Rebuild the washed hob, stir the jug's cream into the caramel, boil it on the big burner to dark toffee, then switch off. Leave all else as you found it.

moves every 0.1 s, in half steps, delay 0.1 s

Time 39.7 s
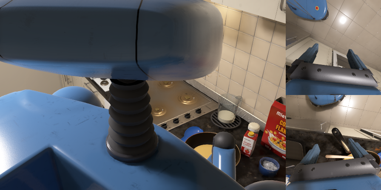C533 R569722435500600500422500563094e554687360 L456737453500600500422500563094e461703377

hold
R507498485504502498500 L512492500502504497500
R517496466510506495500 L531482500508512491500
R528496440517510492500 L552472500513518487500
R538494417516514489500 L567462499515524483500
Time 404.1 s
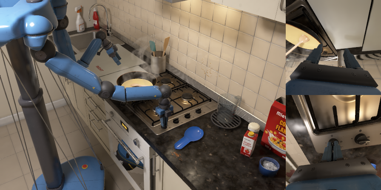C533 R527756572500600500585500553009e449687563 L455721713550587502496500600070e378717667

hold
hold
hold
hold
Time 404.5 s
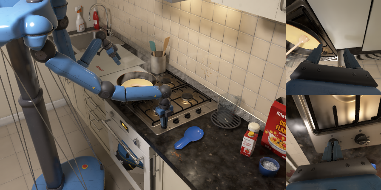C533 R527756572500600500585500553009e449687563 L455721713550587502496500600070e378717667

hold
hold
hold
hold
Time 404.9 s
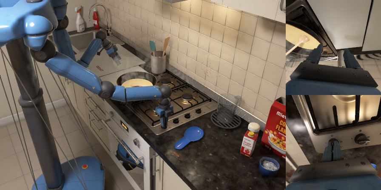C533 R527756572500600500585500553009e449687563 L455721713550587502496500600070e378717667

hold
hold
hold
hold
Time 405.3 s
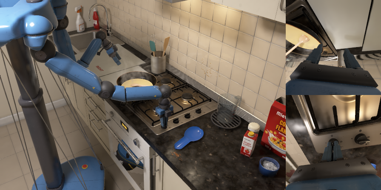C533 R527756572500600500585500553009e449687563 L455721713550587502496500600070e378717667

hold
hold
hold
hold
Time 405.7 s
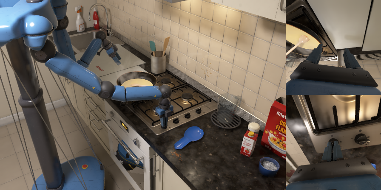C533 R527756572500600500585500553009e449687563 L455721713550587502496500600070e378717667

hold
hold
hold
hold
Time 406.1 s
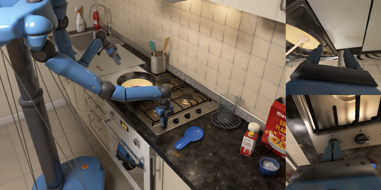C533 R527756572500600500585500553009e449687563 L455721713550587502496500600070e378717667

hold
hold
hold
hold
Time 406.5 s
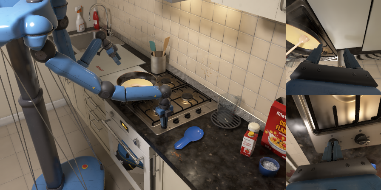C533 R527756572500600500585500553009e449687563 L455721713550587502496500600070e378717667

hold
hold
hold
hold
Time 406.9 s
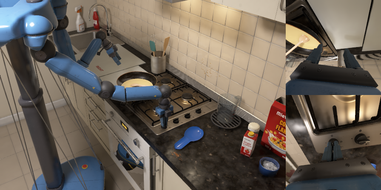C533 R527756572500600500585500553009e449687563 L455721713550587502496500600070e378717667

hold
hold
hold
hold
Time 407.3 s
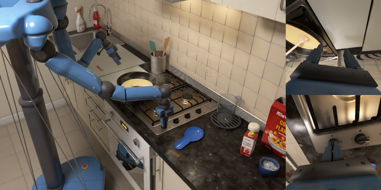C533 R527756572500600500585500553009e449687563 L455721713550587502496500600070e378717667

hold
hold
hold
hold
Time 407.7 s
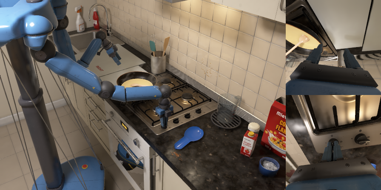C533 R527756572500600500585500553009e449687563 L455721713550587502496500600070e378717667

hold
hold
hold
hold
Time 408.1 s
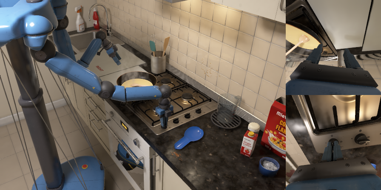C533 R527756572500600500585500553009e449687563 L455721713550587502496500600070e378717667

hold
hold
hold
hold
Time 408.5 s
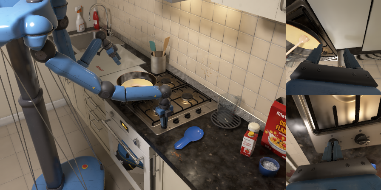C533 R527756572500600500585500553009e449687563 L455721713550587502496500600070e378717667

hold
hold
hold
hold
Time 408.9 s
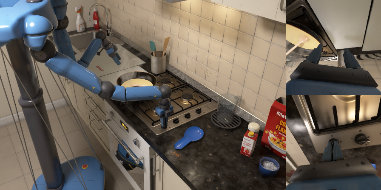C533 R527756572500600500585500553009e449687563 L455721713550587502496500600070e378717667

hold
hold
hold
hold
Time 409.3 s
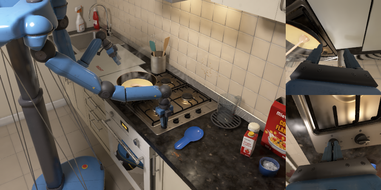C533 R527756572500600500585500553009e449687563 L455721713550587502496500600070e378717667

hold
hold
hold
hold
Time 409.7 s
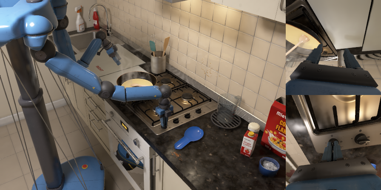C533 R527756572500600500585500553009e449687563 L455721713550587502496500600070e378717667

hold
hold
hold
hold
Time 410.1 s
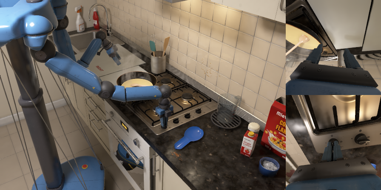C533 R527756572500600500585500553009e449687563 L455721713550587502496500600070e378717667

hold
hold
hold
hold
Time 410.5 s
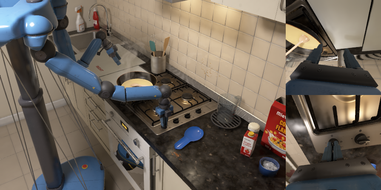C533 R527756572500600500585500553009e449687563 L455721713550587502496500600070e378717667

hold
hold
hold
hold
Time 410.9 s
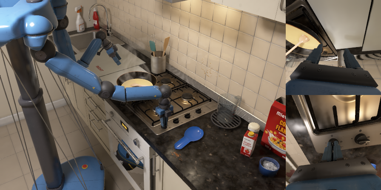C533 R527756572500600500585500553009e449687563 L455721713550587502496500600070e378717667

hold
hold
hold
hold
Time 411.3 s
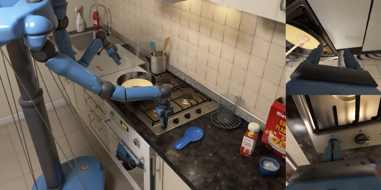C533 R527756572500600500585500553009e449687563 L455721713550587502496500600070e378717667

hold
hold
hold
hold
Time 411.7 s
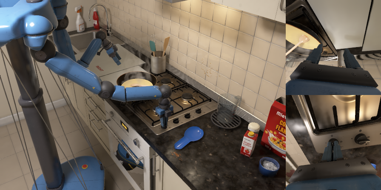C533 R527756572500600500585500553009e449687563 L455721713550587502496500600070e378717667

hold
hold
hold
hold
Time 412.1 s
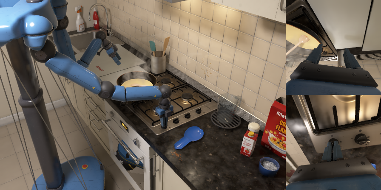C533 R527756572500600500585500553009e449687563 L455721713550587502496500600070e378717667

hold
hold
hold
hold
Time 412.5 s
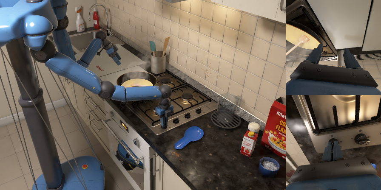C533 R527756572500600500585500553009e449687563 L455721713550587502496500600070e378717667

hold
hold
hold
hold
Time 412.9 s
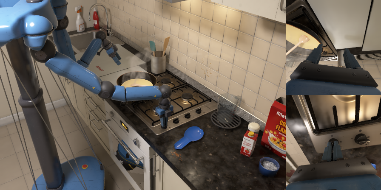C533 R527756572500600500585500553009e449687563 L455721713550587502496500600070e378717667

hold
hold
hold
hold
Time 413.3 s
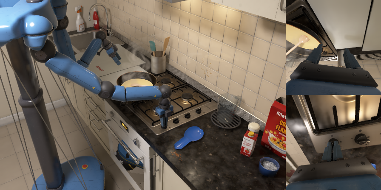C533 R527756572500600500585500553009e449687563 L455721713550587502496500600070e378717667

hold
hold
hold
hold
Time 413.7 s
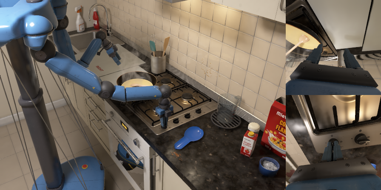C533 R527756572500600500585500553009e449687563 L455721713550587502496500600070e378717667

hold
hold
hold
hold
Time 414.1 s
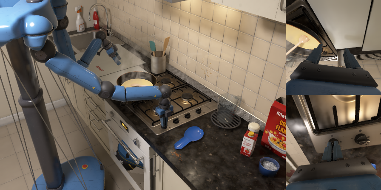C533 R527756572500600500585500553009e449687563 L455721713550587502496500600070e378717667

hold
hold
hold
hold
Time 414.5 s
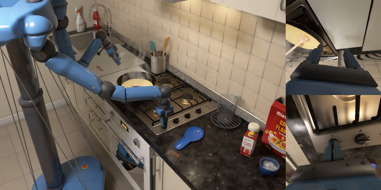C533 R527756572500600500585500553009e449687563 L455721713550587502496500600070e378717667

hold
hold
hold
hold
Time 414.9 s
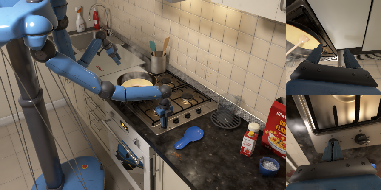C533 R527756572500600500585500553009e449687563 L455721713550587502496500600070e378717667

hold
hold
hold
hold
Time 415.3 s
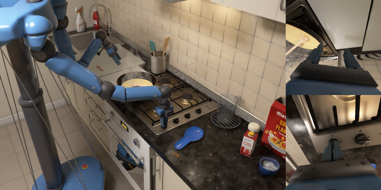C533 R527756572500600500585500553009e449687563 L455721713550587502496500600070e378717667

hold
hold
hold
hold
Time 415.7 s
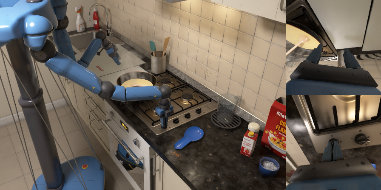C533 R527756572500600500585500553009e449687563 L455721713550587502496500600070e378717667

hold
hold
hold
hold
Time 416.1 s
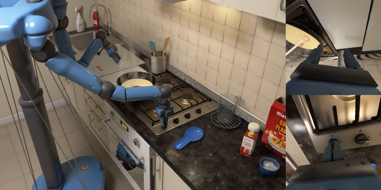C533 R527756572500600500585500553009e449687563 L455721713550587502496500600070e378717667

hold
hold
hold
hold
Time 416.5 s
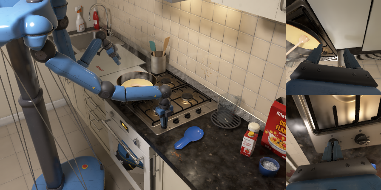C533 R527756572500600500585500553009e449687563 L455721713550587502496500600070e378717667

hold
hold
hold
hold
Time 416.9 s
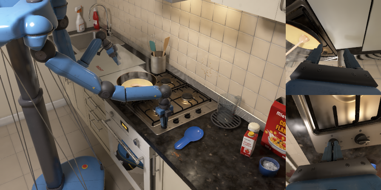C533 R527756572500600500585500553009e449687563 L455721713550587502496500600070e378717667

hold
hold
hold
hold
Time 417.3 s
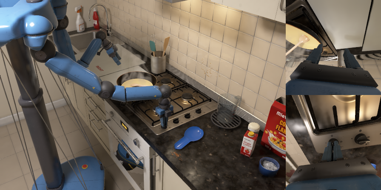C533 R527756572500600500585500553009e449687563 L455721713550587502496500600070e378717667

hold
hold
hold
hold
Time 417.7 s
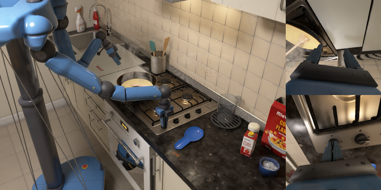C533 R527756572500600500585500553009e449687563 L455721713550587502496500600070e378717667

hold
hold
hold
hold
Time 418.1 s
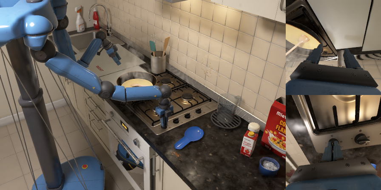C533 R527756572500600500585500553009e449687563 L455721713550587502496500600070e378717667

hold
hold
hold
hold
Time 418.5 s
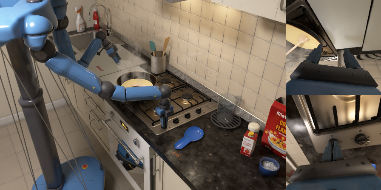C533 R527756572500600500585500553009e449687563 L455721713550587502496500600070e378717667

hold
hold
hold
hold
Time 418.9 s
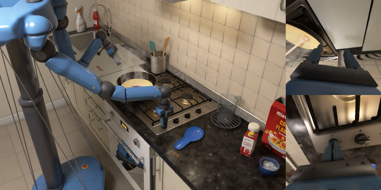C533 R527756572500600500585500553009e449687563 L455721713550587502496500600070e378717667

hold
hold
hold
hold
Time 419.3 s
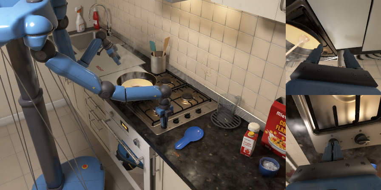C533 R527756572500600500585500553009e449687563 L455721713550587502496500600070e378717667

hold
hold
hold
hold
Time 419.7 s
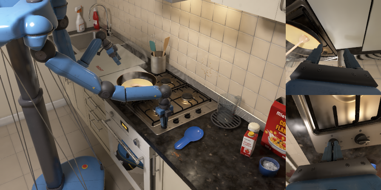C533 R527756572500600500585500553009e449687563 L455721713550587502496500600070e378717667

hold
hold
hold
hold
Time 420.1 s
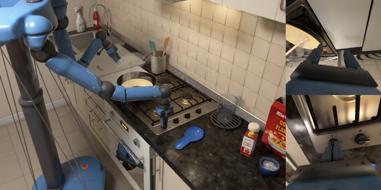C533 R527756572500600500585500553009e449687563 L455721713550587502496500600070e378717667

hold
hold
hold
hold
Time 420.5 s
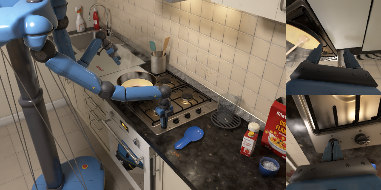C533 R527756572500600500585500553009e449687563 L455721713550587502496500600070e378717667

hold
hold
hold
hold
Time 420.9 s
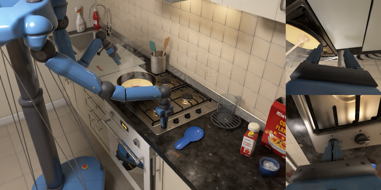C533 R527756572500600500585500553009e449687563 L455721713550587502496500600070e378717667

hold
hold
hold
hold
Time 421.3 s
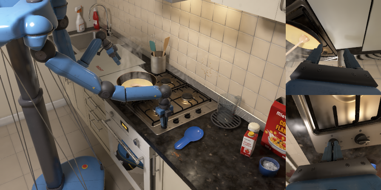C533 R527756572500600500585500553009e449687563 L455721713550587502496500600070e378717667

hold
hold
hold
hold
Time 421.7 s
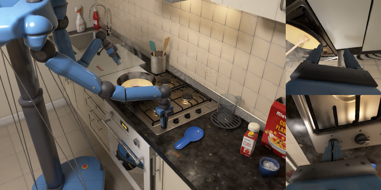C533 R527756572500600500585500553009e449687563 L455721713550587502496500600070e378717667

hold
hold
hold
hold
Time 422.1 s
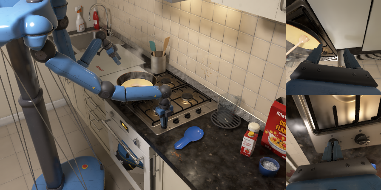C533 R527756572500600500585500553009e449687563 L455721713550587502496500600070e378717667

hold
hold
hold
hold
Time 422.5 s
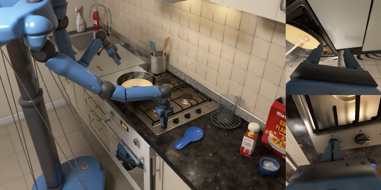C533 R527756572500600500585500553009e449687563 L455721713550587502496500600070e378717667

hold
hold
hold
hold
